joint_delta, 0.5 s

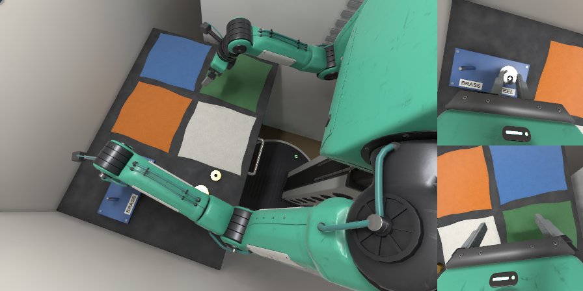R joints -2 10 -21 122 0 -92 23, 475 -165 949, 43 1 -90, 1 -100 -1, 110. L joints 16 9 -7 94 7 -87 13, 632 273 918, 38 3 -92, 9 -100 1, 26. Torso joints 827. Base. Camera 276 290 1606, 10 -28 -96, -94 -35 0

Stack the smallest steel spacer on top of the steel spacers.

R501500500498501500500500 L491497497469495541500474 B500500500
